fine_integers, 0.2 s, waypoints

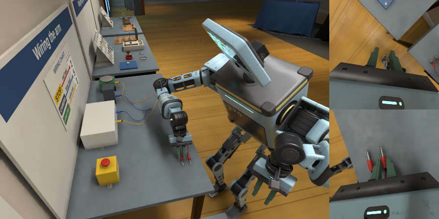R 450 -55 15, 14 37 -92, 93 -37 -1, 14. L 403 334 195, 20 5 -98, 20 -98 -1, 31. Base. Camera 842 463 818, -40 -69 -61, -86 51 -2
44967,-5509,1529,-23771,-16007,-4902,1354,40328,33408,19457,-30754,-3122,-3205,3052,0,0,0

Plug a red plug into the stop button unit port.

45031,-5522,2529,-23851,-15910,-4916,0,40330,33411,19448,-30756,-3123,-3201,3052,-4,5,-1
